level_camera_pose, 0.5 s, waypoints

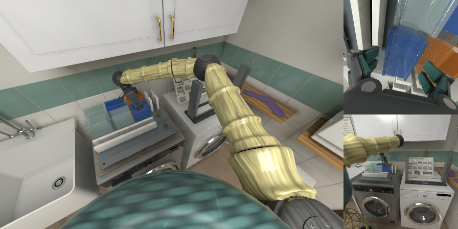R -249 582 625, 21 97 12, -49 0 87, 104. Base. Head -8 48. Camera 1591, 0 75 67, 100 0 0
R438646406521597512451500587104 B500500500 E500500

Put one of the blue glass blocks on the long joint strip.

R438655406521597512451500587104
